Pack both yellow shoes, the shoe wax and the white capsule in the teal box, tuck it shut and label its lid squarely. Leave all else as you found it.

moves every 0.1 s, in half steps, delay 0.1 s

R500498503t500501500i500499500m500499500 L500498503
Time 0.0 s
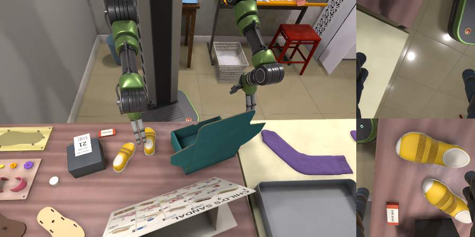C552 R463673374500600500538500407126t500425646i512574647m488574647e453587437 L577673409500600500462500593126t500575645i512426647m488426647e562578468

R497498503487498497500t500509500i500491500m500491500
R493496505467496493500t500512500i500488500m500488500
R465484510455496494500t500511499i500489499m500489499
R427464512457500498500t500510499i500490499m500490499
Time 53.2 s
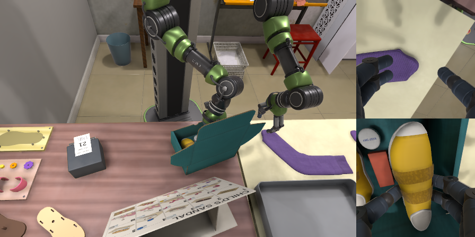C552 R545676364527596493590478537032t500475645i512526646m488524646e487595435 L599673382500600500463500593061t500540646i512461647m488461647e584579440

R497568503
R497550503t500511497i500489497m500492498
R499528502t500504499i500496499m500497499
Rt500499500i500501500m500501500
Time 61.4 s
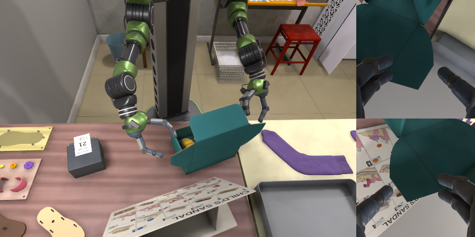C552 R495647336582539458556453568062t500460646i512538647m488539646e466599455 L577650371476541412590544496061t500540646i512461647m488461647e568599504

L505496491
R499498502
hold
R506498500 L498498499
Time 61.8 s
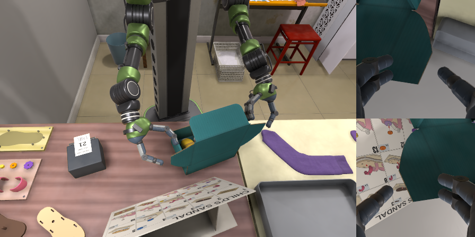C552 R495648332580538454558467574062t500460646i512538647m488539646e466599454 L580648366474539411593533487061t500540646i512461647m488461647e568599501

R527498489 L488498477
R550498482499502502500 L478496455498500499500
R561496484 L469496450
R555498494 L467498459
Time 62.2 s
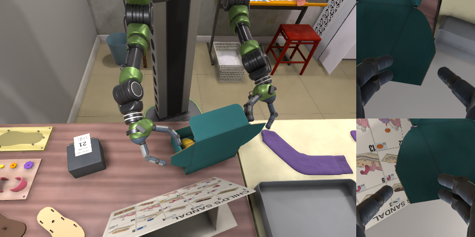C552 R499648330580538454558467574062t500460646i512538647m488539646e466599453 L578648363474538411594533487061t500540646i512461647m488461647e568599498

R542498506500504497500 L467498477497496503500
R528498513498508493500 L472498490495490506500
R516500516498520487500 L477500502489480509500
R507502516497530482500 L485502508485470511500
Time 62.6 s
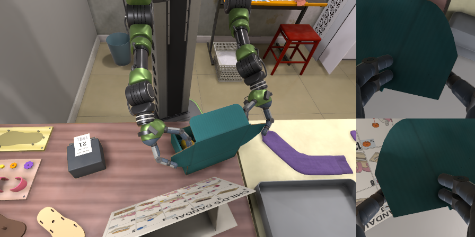C552 R507648330579537452560467573062t500460646i512538647m488539646e466599453 L573648356476537410593534489062t500540646i512461647m488461647e568599493

R504502517497536479500m500500501 L489502509484464513500
R503500515498536477500 L489500509484464516500
R502498513498536477500t500501499m500500501 L491498508484464516500
R502498513498536477500 L491500508484464516500
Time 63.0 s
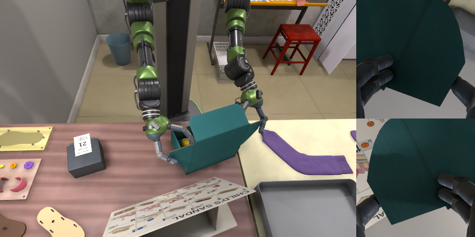C552 R508648332572528437569461561063t500459646i512538647m488539647e465599459 L571648357492527404591540504063t500541646i512461647m488461647e568599492

R502498513495538475500 L491500508480464514500
R501500514495538472500t500502500 L489500509477462515500
R501498514493540468500 L488500511473460519500t500499499
R501496517492542459500 L485498511468460525500
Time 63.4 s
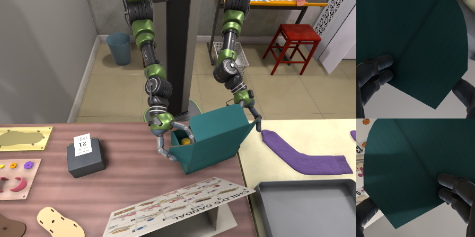C552 R508648334560517422574451546063t500459645i512538647m488539647e464599462 L570648359511516402585549518063t500541646i512461647m488461646e566599489

R499494520494538448500t500502500 L486496514463464534500t500498499
R493492523496526434500m500499499 L488492521454476545500t500498500
R489490525502514426500 L491490526452486554500
R486488522511508425500 L495490527456492562500
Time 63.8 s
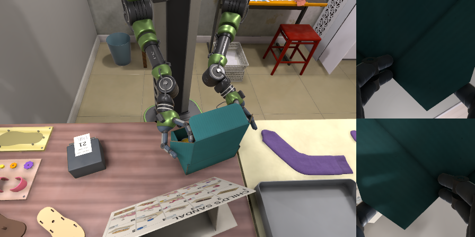C552 R507647337544497410562428532062t500460645i512538647m488539647e462599465 L568647361531497405567572519062t500540645i512461647m488461647e564599485

R486488517520506430500 L499488523466494565500
R488488511525504440500 L501490517477496562500
R489490507527504449500 L504490511486498556500t500499501
R492492504535504456500 L504494508495498556500
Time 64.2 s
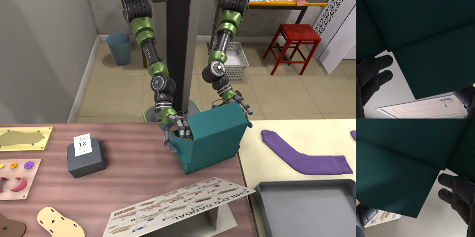C552 R505646339538491408533408523061t500460645i512538647m488539646e461599468 L568645365537491407539592506062t500540645i512461647m488461647e566599490

R496496502545502459500t500501501 L506498505505498562500
R502500501556496461500 L504500501514502567500
R510502498567488465500 L501504493524510570500
R516504493574480468500 L498506487532520571500
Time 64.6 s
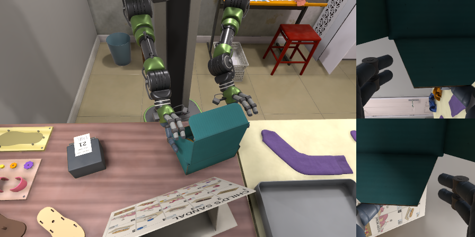C552 R503646339535505407509400498061t500461646i512538647m488539646e462598469 L569646366539506408503600507061t500539646i512461647m488461647e568599495

R522504490576472472500t500499500 L496508481537528571500t500501500
R523504485574466474500 L494506476536534569500
R520506483570460476500 L495504475533540567500
R515508479566454477500 L498504475530546564500t500501499
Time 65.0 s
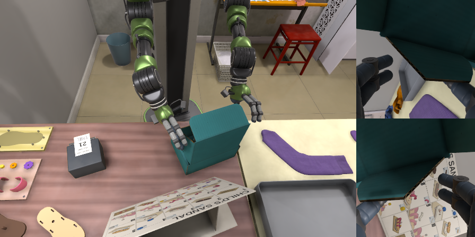C552 R507648337554539426495413450061t500460646i512538647m488539646e466599452 L568648362513540409462586533062t500540646i512461647m488461647e568599491

R517508480558444481500t500499499 L498504472526558556500
R521506481548430486500 L495502469522570545500
R529502488528412492500 L487498468512588526500
R533496492510404495500 L482496472502598510500
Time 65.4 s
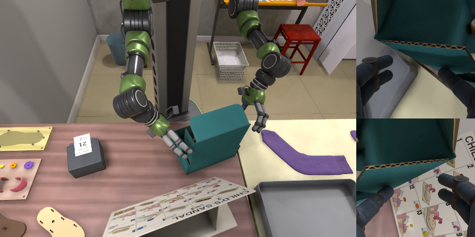C552 R511650334576551459506432427061t500461645i512538647m488539646e467596430 L567650358473551418453567557062t500540645i512461647m488461647e572597477

R526494501500426497500 L484494481496574502500
L490496494497540500500
L492498504t500499501
R502498510499498502500
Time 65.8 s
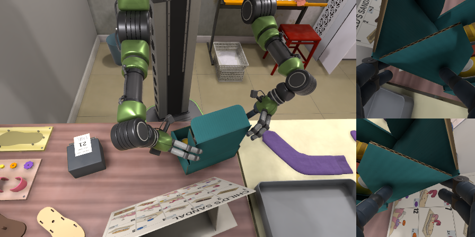C552 R515649333587549499537434434062t500459645i512538647m488539646e468585406 L564649353438549439480565573063t500541645i512461647m488461647e580590457

Rt500500501
R500502506494500500500 L495502506495500496500t500498500
R493506523468498491500t500501501 L488506521472502484500
R487510547439496482500 L479510543444504471500
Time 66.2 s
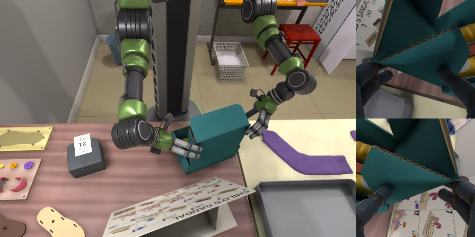C552 R515649335587550500538434435063t500459646i512538647m488539646e469585406 L564649354437549439481566573063t500541646i512461647m488461647e579590457

R480516570423496477500t500501500 L470516564427504462500
R477518577417496477500 L468518572424504460500
R479528574416496482500 L466528571427504456500
R484540568415496486500 L468538562429504453500
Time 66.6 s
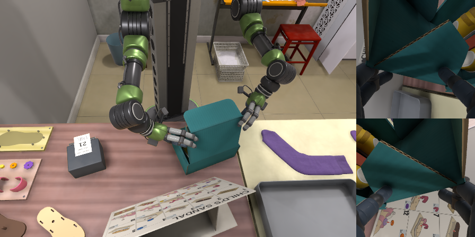C552 R512651343592536486530410467063t500459646i512539647m488539646e466596430 L560651362444536426499589545062t500540646i512461647m488461647e572598479

R488550561415498489500 L470550554430502449500
R490554552420500493500t500502499 L473556548436500449500
R489546538436504504500 L482546537456498453500
R485530524459506520500t500503499 L493528530482496459500
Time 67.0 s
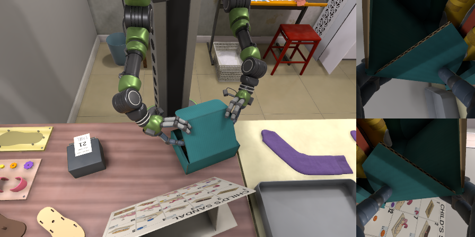C552 R510658353595519474523404516064t500458646i512540646m488539646e466599450 L555659371450519415527596506063t500540646i512460646m488461647e568599497

R479508516488506542500t500503500 L504506527519496461500
R473492514511506562500 L512490529548496465500
R475486508517506554500 L516480521549494473500
R482490503t500499500i500498500 L517476511530494486500i500502500
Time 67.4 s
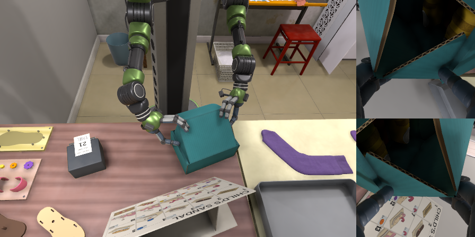C552 R507662356589534469542414528061t500461645i512540647m488539646e466599460 L555662376457533416549587509062t500540646i512460647m488461647e568599503

R492498501 L506460526517496511500t500501500i500501500
L496438557515494539500
Ri500497500 L487426578516494555500
L481428581517492564500
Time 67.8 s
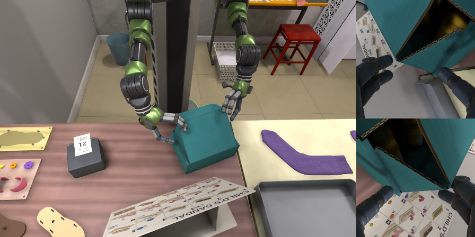C552 R504661356583547470554419522062t500461645i512540647m488539646e466599461 L556654383457545422542587527062t500540646i512461647m488461647e567599509

L475446570515492565500
Ri500497500 L468464557515492565500
L441478529513494558500
L411488503511496549500
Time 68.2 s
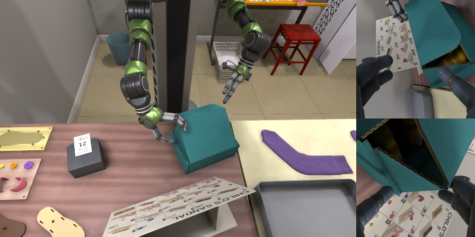C552 R504661357583547470554419522062t500460645i512540647m488539646e466599461 L552645394447535423510593536062t500540646i512461647m488461647e565598515

L383494477508498533500
L368500461504498519500
L358502451502500513500
Ri500496499 L357504450502500510500
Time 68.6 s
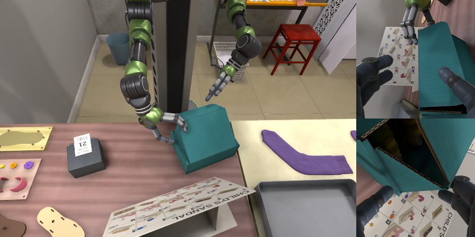C552 R504661356583547470554419522062t500460645i512540647m488539646e466599461 L534644391442527423487590541062t500540646i512461647m488461647e568598512

L392502464
L440502481
Ri500496500
hold
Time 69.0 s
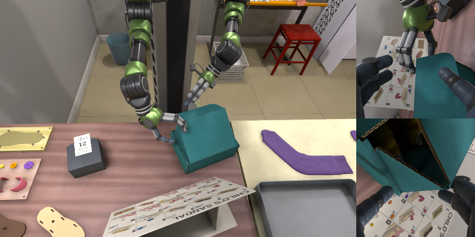C552 R504661356583547470554419522062t500460645i512540646m488539646e466599461 L514645384441525423483589542062t500540646i512461647m488461647e569599502

L500498503
L499500502
R500496500i500496500 L504514493
R501492496 L508532481
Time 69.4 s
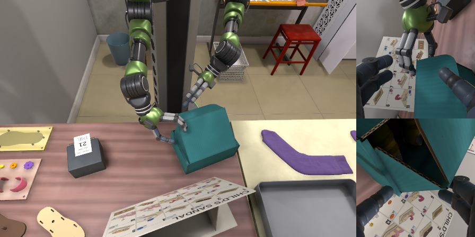C552 R504661356583547470554419522061t500460645i512539647m488539646e466599461 L514645384441525423483589542062t500540646i512461647m488461647e569599502

R501490496 L512544471499498502500
L514546465
R502496501i500500499 L514540468
Ri500501500 L514530468
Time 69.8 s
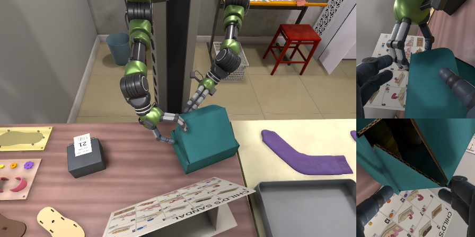C552 R504660356583547470554419522060t500460645i512536647m488539646e466599461 L516652379441524423482589541062t500540646i512461647m488461647e568599495

Ri500503500 L515522470
L512516473
R499504504 L508516481
R498510509 L506518490
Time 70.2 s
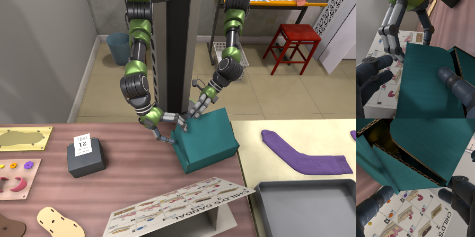C552 R504660356583547470554419523061t500460645i512538646m488539646e466599461 L518656374441524423482589541062t500540646i512461647m488461647e567599491

R495516512498500506500 L503524497
R493518515495500512500 L500528503
R493520515494500516500 L498526506
R493518515494498516500 L498520509
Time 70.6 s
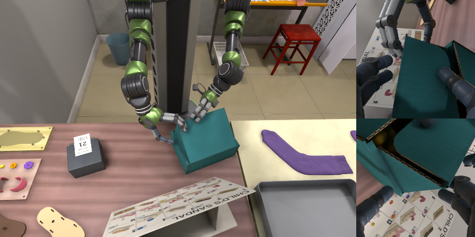C552 R503663357581550469557422524062t500460645i512540646m488539646e466599463 L519661373441524423482589542062t500540646i512461647m488461647e567599487

R495518512494498516500i500498500 L502506523
R495518512493500515500 L506496542t500499500
R495522512492500519500i500497500 L511486564
R494526513489500522500i500496500 L512482576
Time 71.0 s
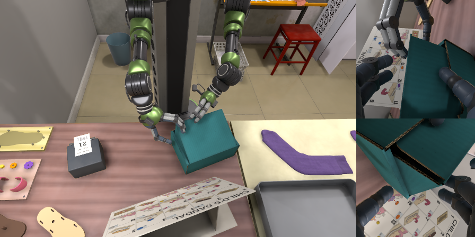C552 R502667359576556467564428527063t500460645i512541646m488539646e465599465 L519662377441524423482589542063t500541646i512461647m488461647e568599493

R494534510490500521500 L508486562
R495542509493500518500
R498544506i500495500 L501498511
R499542502
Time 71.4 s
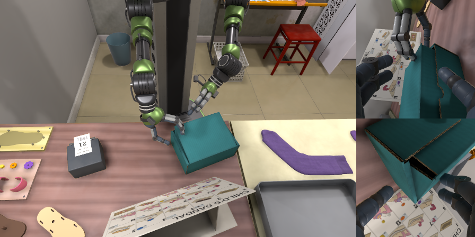C552 R501673361569563465572438530062t500460645i512541646m488539646e464599466 L520660386441524423482589541062t500540646i512461647m488461647e569599501

R500534500
R500524500i500495500
R500512500
Ri500495500
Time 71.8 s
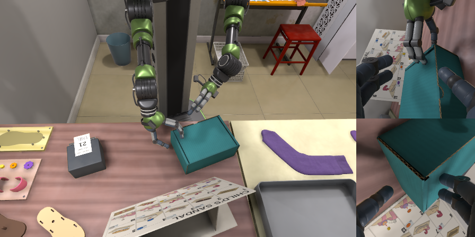C552 R501678361569563465573438530062t500460645i512540646m488539646e465599465 L520660386441524423482589541062t500540646i512461647m488461647e569599501

R500504503
Ri500493500
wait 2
Ri500492500
hold
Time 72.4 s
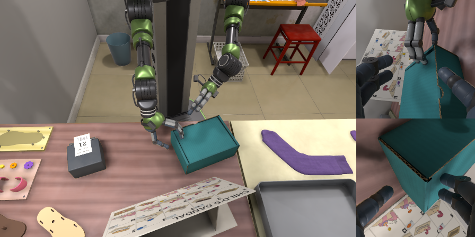C552 R501679361569563465572438530062t500460645i512541647m488539646e465599464 L520660386441524423482589541062t500540646i512461647m488461647e569599501

Ri500491500 L500500500
hold
hold
Ri500490500
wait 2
R479466506t500507500i500497500m500493500 L510500495515486510500t500493500i500507500m500507500
R454432508t500512501i500499500m500488501 L519500487527470520500t500488500i500512500m500512500
R414414511t500512501i500502500m500488501 L525498482538458529500t500488500i500512500m500512500
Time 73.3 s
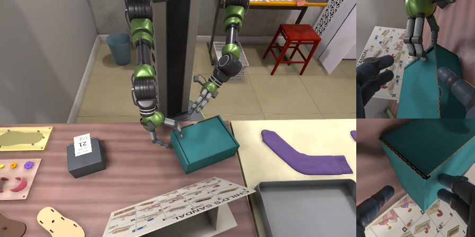C552 R499676361569563465572438530056t500464645i512538647m488535646e465599465 L521660385444526421478587545056t500537646i512464647m488464647e569599501

R384422517t500512500i500503500m500488500 L525498482539454531500t500488500i500512500m500512500
R363434520t500503499i500495499m500497499 L525498482541454532500t500488500i500512500m500512500
R356440522498502499500t500512496i500484498m500491497 L527498481541454532500t500497499i500502499m500502499
R353446522500506497500t500504500i500493500m500495500 L528498479541454532500t500487495i500510497m500510497
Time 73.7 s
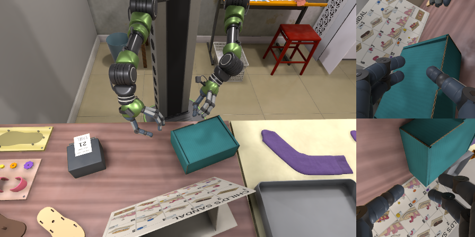C552 R479663363568564464573438530038t500476645i512537646m488524646e468598471 L526660382461537416449568553026t500522646i512479647m488479647e569599500

R350454523501512493500t500503501i500490501m500497501 L528498479539454531500t500497500i500502500m500503500
R349464521502518488500t500497501i500492501m500501501 L528498479539454531500t500489497i500509498m500509498
R346472521501526483500t500511496i500490498m500491497 L527498481539456531500t500502502i500500501m500499501
R345484526504534477500t500500501i500497500m500499500 L528496479541454532500t500496499i500504499m500504499
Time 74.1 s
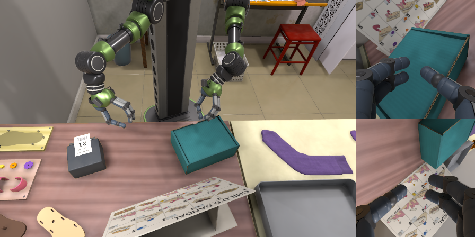C552 R453655367569560459572435524025t500480645i512524647m488520646e473598467 L532661378476551418424542549012t500513643i512485645m488485645e568599498

R345496526503542471500t500501500i500497499m500498500 L527498481538458529500t500487495i500510497m500511497
R349510524506550465500t500508497i500490498m500493498 L517498489527470520500t500499500i500501500m500501500
R358524522505556463500t500497501i500497501m500502501 Lt500507503i500496502m500496502
R380538521507558461500i500500501
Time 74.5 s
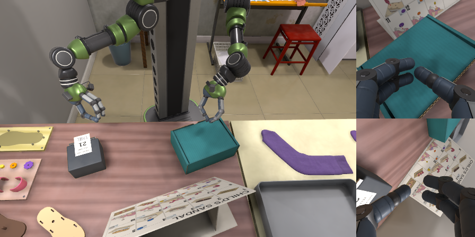C552 R426655370566549443562422505011t500487643i512517645m488514645e468599457 L536661375484565425409520537003t500509642i512489644m488489644e568599494

R404552521507560461500
R432566516508560460500
R456578512508560460500 L502500501
R472586508506560458500
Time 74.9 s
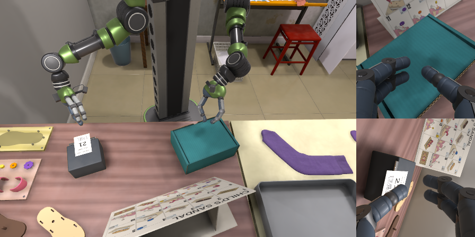C552 R408666372550535421534408481022t500480646i512519646m488519647e457599451 L536661375485565426409520536016t500517645i512484646m488484646e568599493

R484586507507558461500
R490560505505542475500
R496530505
hold
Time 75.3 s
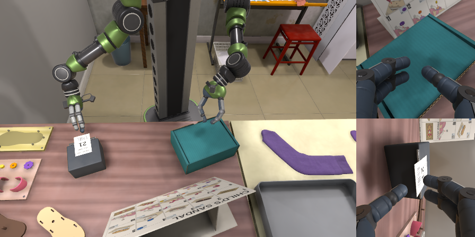C552 R405678373533530411511405472022t500480646i512519646m488519647e455599450 L536661374485565426409520536016t500517645i512484646m488484646e568599493

R502500504500500500500
hold
hold
R506498484501500498500
R513500469
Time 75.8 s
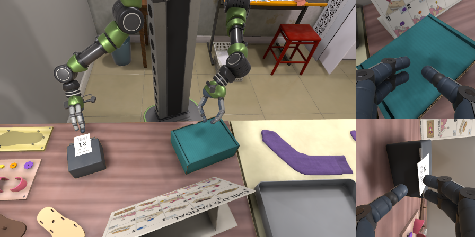C552 R405678373533530411511405472022t500480646i512519646m488519647e455599450 L536661375485565426409520536016t500517645i512484646m488484646e568599493

R516500459
R515500463
R509498477
hold
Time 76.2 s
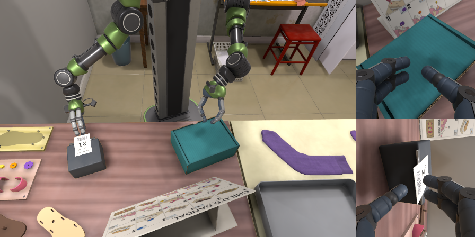C552 R408678366533531411510405471022t500480646i512519646m488519647e454598448 L536661374485565426409520536016t500517645i512484646m488484646e568599493

hold
Rt500504500i500496500m500496500
Rt500505500m500495500
Rt500505500i500495500m500495500
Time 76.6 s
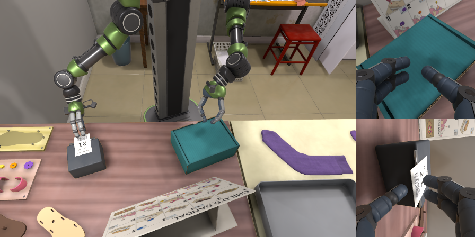C552 R408678365533531411510405471020t500481646i512518646m488518647e454598448 L536661375485565426409520536016t500517645i512484646m488484646e568599493

Rt500505500i500495500m500495500
Rt500505500i500495500m500495500
Rt500505500i500495500m500495500
Rt500505500i500495500m500495500
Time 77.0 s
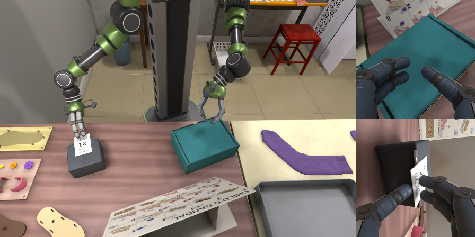C552 R408678365533531411510405471008t500487646i512512647m488512647e454598448 L536661374485565426409520536016t500517645i512484646m488484646e568599493

Rt500505500i500495500m500494500
Rt500505500i500495500m500495500
Rt500506497i500496498m500495498
Rt500517490i500487493m500487492
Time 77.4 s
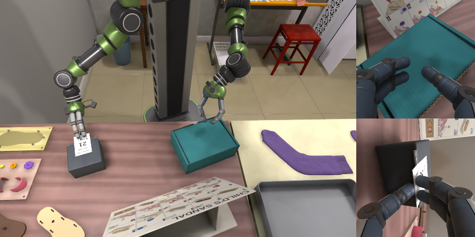C552 R408678366533531411510405471000t500492646i512508647m488508648e454598448 L536661375485565426409520536016t500517645i512484646m488484646e568599493

Rt500527482i500479488m500478487
Rt500528481i500478487m500476486
Rt500526482m500477487
R500500506t500525483 L500498503503498503500
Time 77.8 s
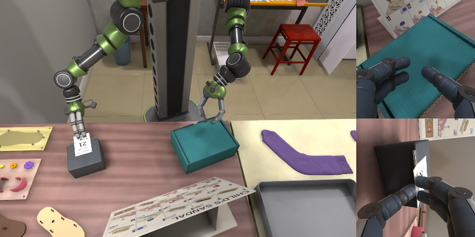C552 R408678365533531411510405471000t500495644i512507646m488507646e454598448 L536661374485565426409520536016t500517645i512484646m488484646e568599493

R497500516t500524484 L502496501515488513500
R492498528 L504496498529476525500
R487486544 L507496495539468531500
R482470558 L508496496544466535500
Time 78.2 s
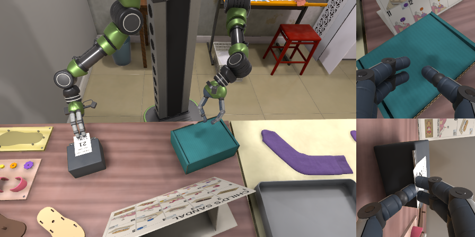C552 R408678366533531411510405471000t500495643i512507646m488507646e454599449 L536661374485571432405507529016t500517645i512484646m488484646e568599491

R483448554 L514494493544466535500
R487430544t500521488i500476487m500476487 L520496488544466535500
R491412529 L527498481544466535500
R500406513500498500500 L535500474544466535500
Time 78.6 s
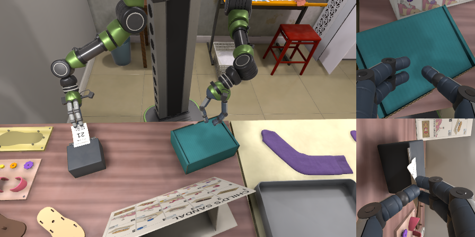C552 R404671375533531411510405471000t500497642i512507646m488507646e459599452 L538661373482583447402485510016t500517645i512484646m488484646e568599485

R526418469 L541500470544466535500
R555434423 L550500466544466535500
R581448395498498499500 L556500461544466535500
R597454391 L559500461541468532500
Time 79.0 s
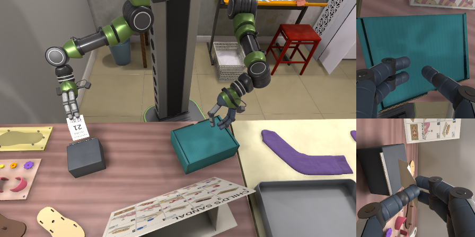C552 R408656371533532411511405470000t500497642i512507646m488507646e464599455 L544661368472590466408465483016t500517645i512484646m488484646e570597474

R613462404498496499500 L542500472529478522500
R628468420 L523500488
R638474442
R647480459t500520488i500476486m500476486
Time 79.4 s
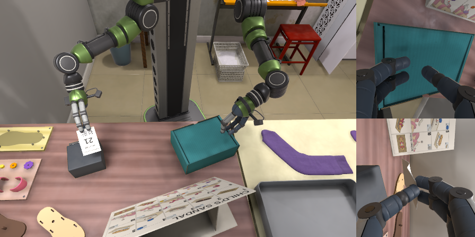C552 R426650352535532412511405470000t500497642i512507646m488507646e468599458 L552662363462590479418457463016t500517645i512484646m488484646e574593463

R653486474
R656490483
R658492487499498502500
R658494490 L500498500
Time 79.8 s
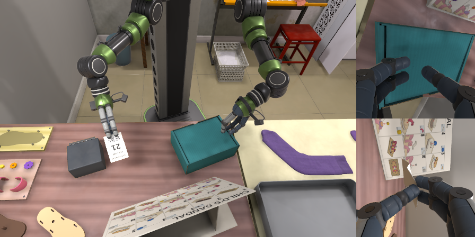C552 R452647346535531412511405471000t500497642i512507646m488507646e472599467 L552661363462590479418457462016t500517645i512484646m488484646e574593463

R658494490
R657494491498498499500
R657494491
R657494491t500519489i500475485
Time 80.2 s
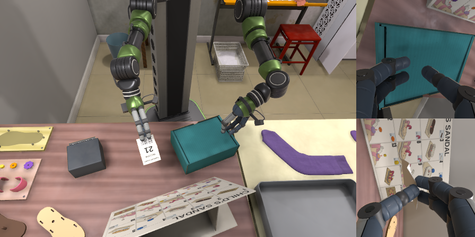C552 R480646344535532412512405471000t500497642i512507646m488507646e467598473 L552661363463590479418457462016t500517645i512484646m488484646e574593463

R658494490
R658494492
R659496501
R652502518
